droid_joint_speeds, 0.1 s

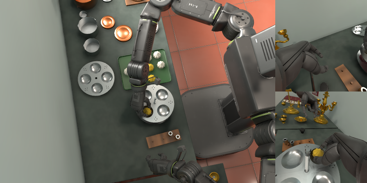R joints 93 39 -110 105 113 -29 6, 459 -4 97, -35 32 -88, 63 78 3, 14, tips 14 20 104, 13 57 106, 6 36 58, -8 35 51, -18 34 46. L joints 110 72 -122 129 57 -36 82, 469 187 131, 0 -47 -88, -100 0 0, 17, tips 13 -19 104, 13 -60 105, 5 -37 62, -9 -33 56, -18 -33 50. Torso joints 671. Base. Camera 553 270 1402, -5 -27 -96, -98 20 0

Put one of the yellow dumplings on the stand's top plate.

[-0.15, -0.06, 0.22, -0.10, 0.19, -0.26, -0.40, 0.99, 0.000, 0.000, 0.000, 0.000, 0.000, 0.000, 0.000, 0.000, 0.000, 0.000, 0.000, 0.000, 0.000, 0.000, 0.000, 0.00, 0.00, 0.00, 0.00, 0.00, 0.00, 0.00, 0.79, 0.000, 0.000, 0.000, 0.000, 0.000, 0.000, 0.000, 0.000, 0.000, 0.000, 0.000, 0.000, 0.000, 0.000, 0.000, 0.000, 0.000, 0.000, 0.00]
